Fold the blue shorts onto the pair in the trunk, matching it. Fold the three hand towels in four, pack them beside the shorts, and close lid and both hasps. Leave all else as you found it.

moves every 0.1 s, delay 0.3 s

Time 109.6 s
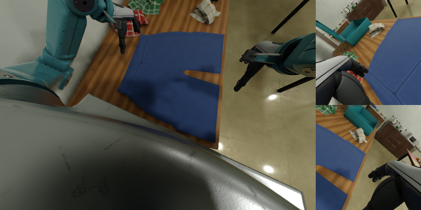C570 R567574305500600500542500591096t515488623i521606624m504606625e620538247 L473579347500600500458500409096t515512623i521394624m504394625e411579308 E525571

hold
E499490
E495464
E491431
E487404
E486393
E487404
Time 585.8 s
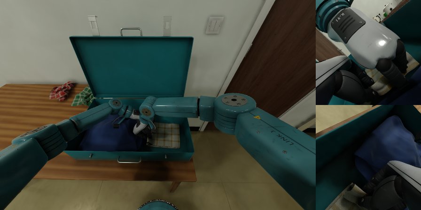C545 R485634325538593499407538501001t515533625i521549625m504550625e552558302 L488634342538593499407538501000t515464626i522449626m504449627e414577288 E500546

R496497500501500501500 L497498501500500502500
R493495500501500502500 L495495501
R491494500500500502500 L494494501500499502500
R491495500500501502500 L495496500500499503500
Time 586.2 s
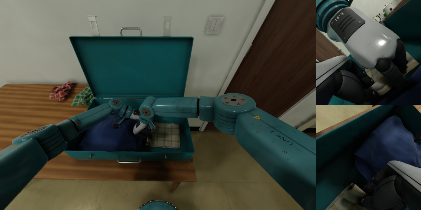C545 R485634325537593499407537501001t515533625i521549625m504550625e552558302 L488634342537593499407537501000t515464626i522449626m504449627e414577288 E500546

R494496500 L496498500500500502500
R498498500500500501500
L500499501
hold
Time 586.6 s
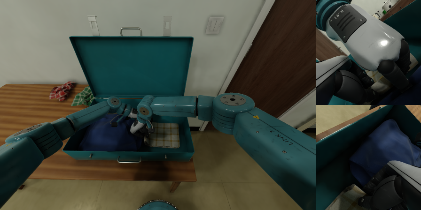C545 R482632325535594499406535502001t515533625i521549625m504550625e551557302 L485632343534594500406534501000t515464626i522449626m504449627e412575288 E500546

hold
Rt501512497i500494498 Lt501487495m501505497
Rt501507498i500500499m500502499 Lt500493497i499503499m500500498
Rt501500499i500510501m500510500 Lt500501498i499492500m500491499
Rt500496500i500515501m500512500 Lt500506499i499487500m500486500
Rt500495500i500516501m500513500 Lt500507500i499485500m500487500
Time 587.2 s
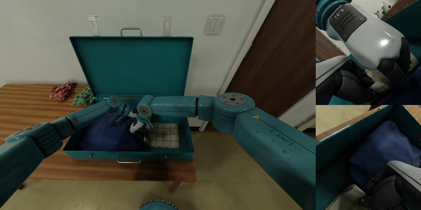C545 R481632325534594499406534502001t515533625i521549625m504550625e551557302 L485632343534594500406534501000t515464626i522449626m504449627e412575289 E500546

Rt500495500i500511499m500507500 Li499490500m500493500
Rt500498500i500504499 Li500497499
Lt500501500
Li500501500m500501500
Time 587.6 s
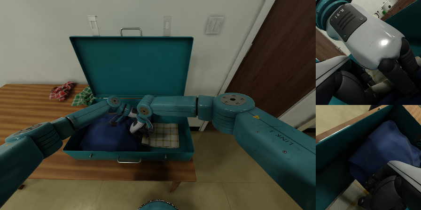C545 R481632325534594499406534502015t515531624i521561626m504561625e551557302 L485632343534594500406534501015t515468624i521439626m504437626e412575289 E500546

hold
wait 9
R499494500500500501500 L500494500500500501500
R498486500500500503500e505490503 L499487500500500502500
R498478500501500504500 L498479499500500504500
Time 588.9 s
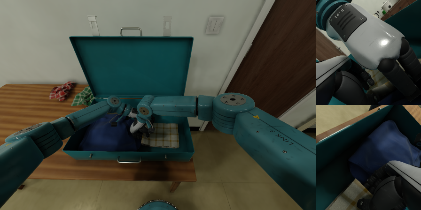C545 R481632325534594499406534502020t515529624i521565625m504564625e551557302 L485632343534594500406534501020t515471624i521436625m504436625e412575289 E500546

R499474500500500505500 L497474499500500505500e487479505
R500472500500501505500 L496471499500498505500e486478506
R502472500500503505500 L495471499499496504500e485479502
R504471499501506505500 L494472498499494504500e484480500
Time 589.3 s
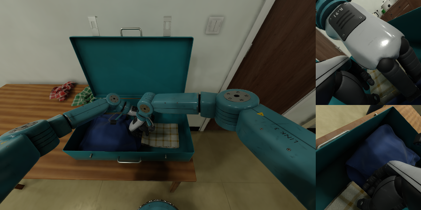C545 R481627325531595500405531502020t515529624i521565625m504565625e553554303 L485627343531595500405531501020t515471624i521436625m504436625e409572289 E500546

R507472499501509505500 L493473498499492503500e483480498
R510474499501510504500 L492474498499491502500
R513474499501509504500 L491474497499491502500
R516476498501509503500 L491476496499491503500
